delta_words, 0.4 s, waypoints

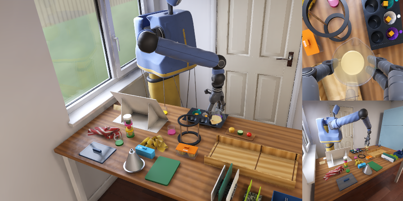R 318 916 1438, -6 99 8, 74 -1 68, 70, tips 0 -47 176, 15 47 178, -15 45 178. Base. Camera 1132, -5 47 88, 99 10 0

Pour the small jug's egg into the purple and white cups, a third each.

R right 24 up 1 away 57 tipnear 2 ccw 18 tipright 4 close 14t500516497i500486498m500488498 B500500500
